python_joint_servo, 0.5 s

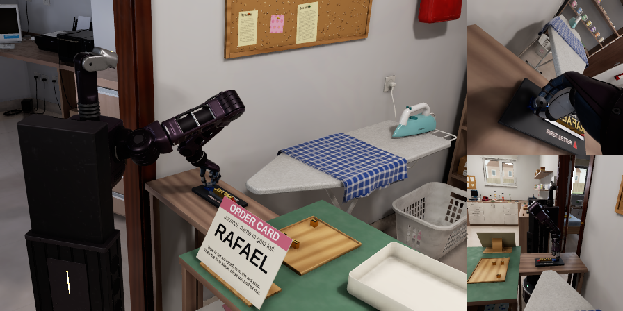R joints -52 130 17 135 43 -69 139, 399 -292 894, 0 0 -100, 70 -71 0, 20, tips 14 23 105, 20 56 106, 5 55 105, -9 36 47, -18 35 43. Torso joints 650. Base. Camera -1348 -766 1805, 89 20 -40, 23 -97 3
arm.servo_j([-0.911, 2.270, 0.293, 2.349, 0.755, -1.196, 2.434])
arm.gripper.move(0.020)
arm.move_thumb(0.014, 0.023, 0.105)
arm.move_index(0.020, 0.056, 0.106)
arm.move_middle(0.005, 0.055, 0.105)
arm.move_ring(-0.009, 0.036, 0.047)
arm.move_little(-0.018, 0.035, 0.043)
torso.move(0.650)
base.move(0.000, 0.000, 0.000)

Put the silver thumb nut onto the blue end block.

arm.servo_j([-1.000, 2.451, 0.407, 2.190, 1.215, -1.301, 2.804])
arm.gripper.move(0.025)
arm.move_thumb(0.014, 0.019, 0.105)
arm.move_index(0.020, 0.059, 0.106)
arm.move_middle(0.005, 0.059, 0.106)
arm.move_little(-0.018, 0.034, 0.043)
